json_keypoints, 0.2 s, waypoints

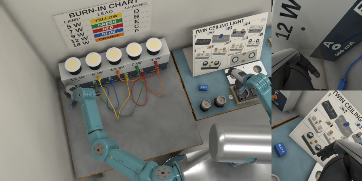R 443 -271 154, -8 0 -100, 100 0 -8, 96, tips 15 -12 123, 21 106 124, 4 106 125. L 616 563 75, -15 37 -91, -91 -40 -2, 18, tips 15 -24 124, 15 -70 126, 6 -43 74. Base. Camera 63 342 1445, 35 -9 -93, -27 -96 -1
{"right": {"points": [452.3, -270.8, 273.4, 385.3, -270.5, 158.1, 500.9, -270.6, 149.3], "thumb": [15.0, -12.0, 123.1], "index": [21.2, 105.6, 124.3], "middle": [4.0, 106.3, 125.3]}, "left": {"points": [634.4, 517.9, 184.8, 599.0, 555.2, 74.7, 633.7, 570.6, 75.3], "thumb": [15.3, -23.9, 124.3], "index": [15.2, -70.4, 125.6], "middle": [6.3, -43.3, 74.0]}, "base": [0.0, 0.0, 0.000]}

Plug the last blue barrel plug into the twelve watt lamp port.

{"right": {"points": [452.3, -270.9, 273.1, 385.3, -270.6, 157.9, 501.0, -270.6, 149.0]}, "left": {"points": [643.9, 518.6, 183.6, 603.4, 547.7, 72.8, 635.0, 568.5, 73.2], "thumb": [15.4, -23.9, 124.3], "index": [15.2, -70.5, 125.4], "middle": [6.2, -43.7, 73.8]}, "base": [-0.1, 0.0, 0.000]}
